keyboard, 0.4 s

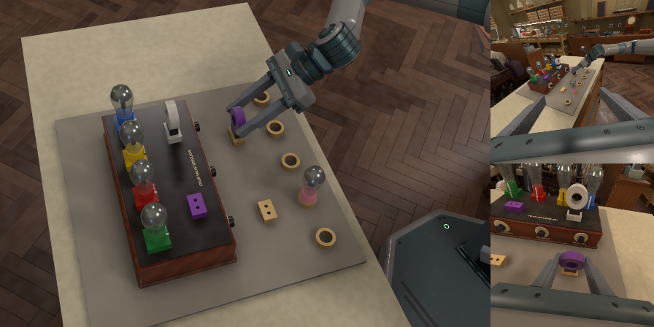R 52 875 721, -72 65 -25, -32 0 95, 55. L 435 646 365, -68 42 60, 66 0 75, 128. Camera 949, 6 82 57, 100 -8 0

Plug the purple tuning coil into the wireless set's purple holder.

R> a9 r69 s26 x10
